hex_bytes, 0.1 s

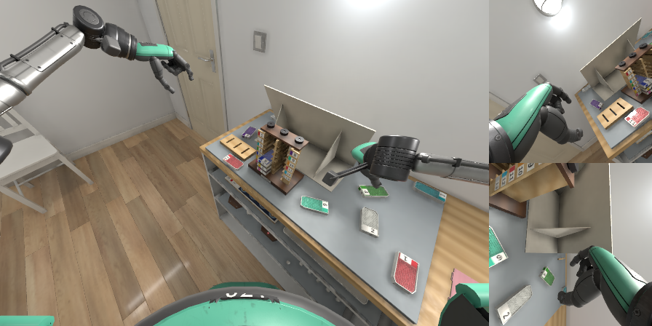R 351 359 291, 60 80 -1, 2 0 100, 40, tips 15 9 124, 15 84 125, 6 44 74, -10 40 66, -21 39 60. L -207 212 550, 28 94 19, -78 34 -53, 38, tips 15 -10 124, 15 -83 125, 6 -44 74, -10 -40 66, -22 -39 59. Base. Head 0 45. Camera 547, 0 73 68, 100 0 0

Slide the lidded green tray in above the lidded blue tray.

7B985592280080080096A8008008008008008008008008008008008008008008008008008008008008009A5800800800800800800800800800800800800800800800800800800800800
